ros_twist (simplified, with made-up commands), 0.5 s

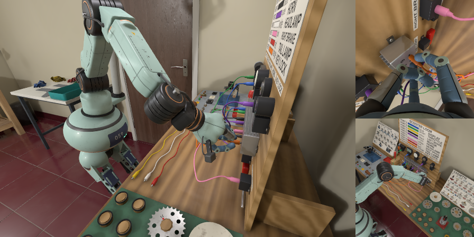R 653 -133 1007, 63 49 -61, -78 46 -42, 19, tips 0 28 101, 11 2 143, -12 3 143. Base. Camera 658 -554 1305, -35 80 -48, 92 38 -4

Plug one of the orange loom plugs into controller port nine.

twist: {linear: {x: -0.002, y: 0.000, z: -0.001}, angular: {x: 0.02, y: 0.01, z: 0.00}}
gripper: {position: 0.033}
thumb: {thumb_x: 0.000, thumb_y: 0.000, thumb_z: -0.003}
index: {index_x: 0.018, index_y: 0.011, index_z: 0.009}
middle: {middle_x: -0.014, middle_y: 0.011, middle_z: 0.007}
cmd_vel: {linear: {x: 0.000, y: 0.000}, angular: {z: 0.000}}
